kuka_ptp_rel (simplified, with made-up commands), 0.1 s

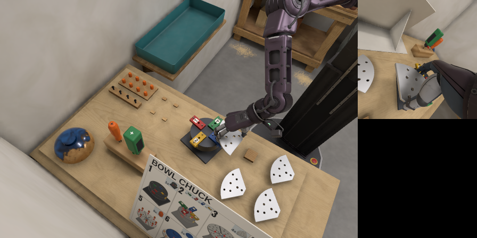R joints 97 21 -132 82 61 -62 115, 604 -150 152, 1 -1 -100, 79 -61 1, 76, tips 13 -4 104, 20 85 105, 5 85 105, -9 35 47, -18 35 43. Torso joints 801. Base. Camera 978 -6 854, -35 -38 -86, -75 66 2

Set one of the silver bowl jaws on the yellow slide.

PTP_REL {A1 -0.80, A2 1.97, A3 1.55, A4 -1.23, A5 -1.09, A6 2.91, A7 -5.38}
GRIP(61.5)
